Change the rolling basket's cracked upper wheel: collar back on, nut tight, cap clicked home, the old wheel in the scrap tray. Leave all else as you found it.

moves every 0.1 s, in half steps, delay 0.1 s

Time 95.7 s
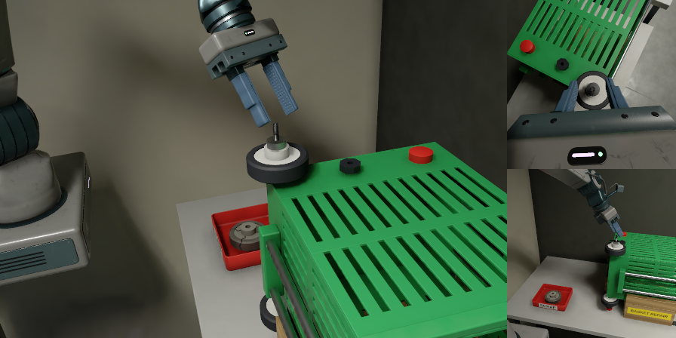C527 R506561410539584462430501429045e400487444

R548504500525510522500
R553516504528512523500
R555522504528512523500
R556522503528514523500
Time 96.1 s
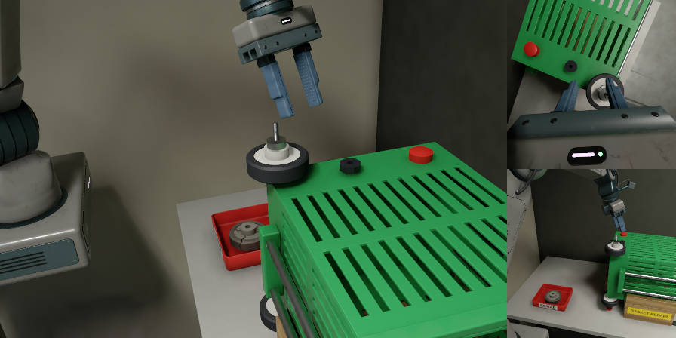C527 R516563410523594476424501435045e416495432

R556524503528514523500
R555528504528512523500
R549544505527510521500
R542558505522510517500
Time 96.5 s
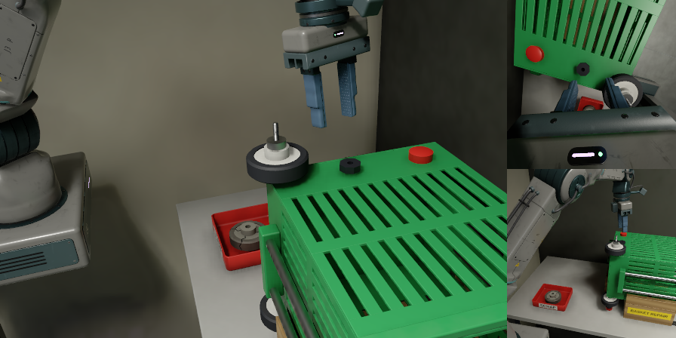C527 R527569411506600494419501442045e436511424

R527556502514506510500
R512540502506502506500
R502520501
hold
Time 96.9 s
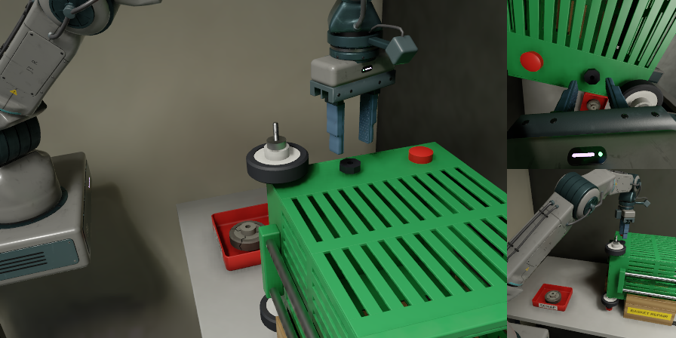C527 R531577411499600500417500444045e444519422

hold
hold
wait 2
R498510499
R499518497
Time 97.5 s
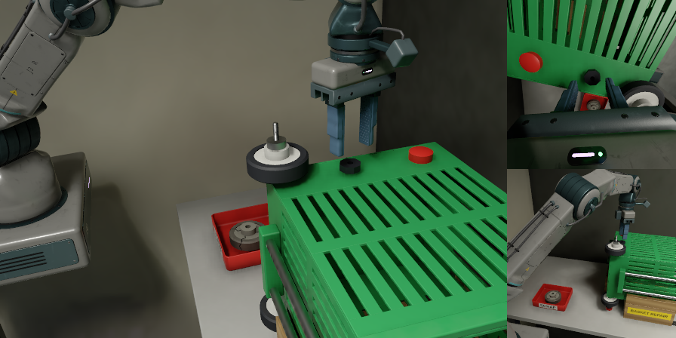C527 R531578411500600500417500444045e443519422

R499530497
R499534497
R498532499
R500524500
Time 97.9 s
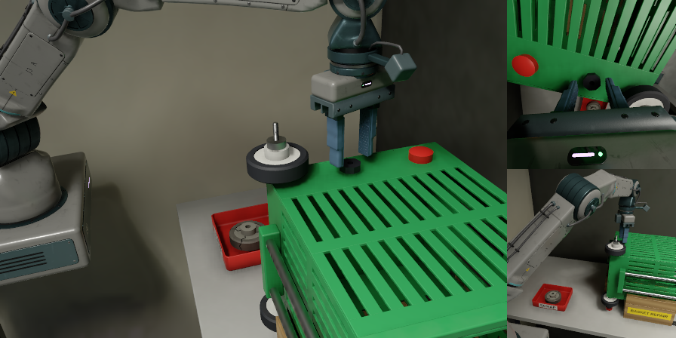C527 R530584411500600500417500444045e443519421

R500514500
hold
hold
R499498502501500498460
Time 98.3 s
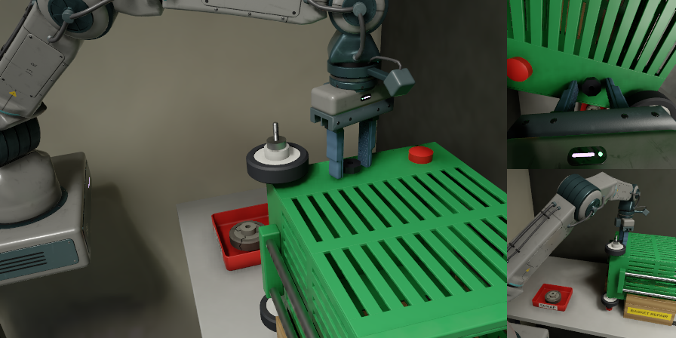C527 R530586411500600500417500444045e443519420

R499500502500500500460
R500500500500500500460
hold
hold
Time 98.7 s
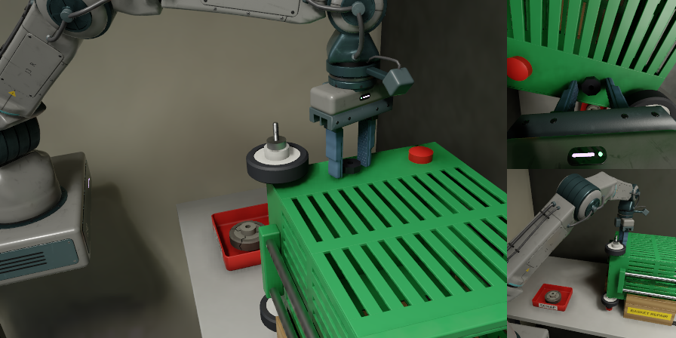C527 R530586411500600500417500444037e443519420

R500498500500500500471
hold
hold
hold
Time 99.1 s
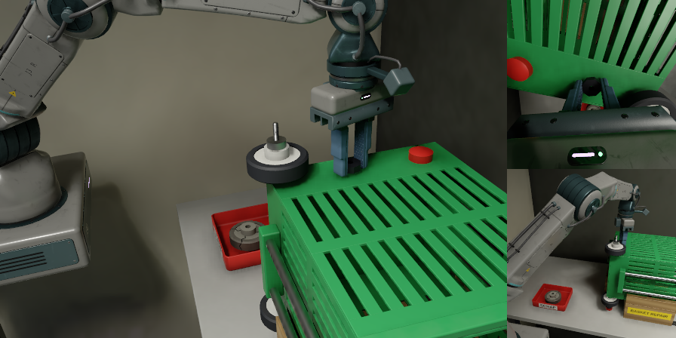C527 R531586411500600500417500444029e443519420

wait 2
R500486500
R497468501
R487440500500498500500
R473420500500496500500
R450410499500492500500
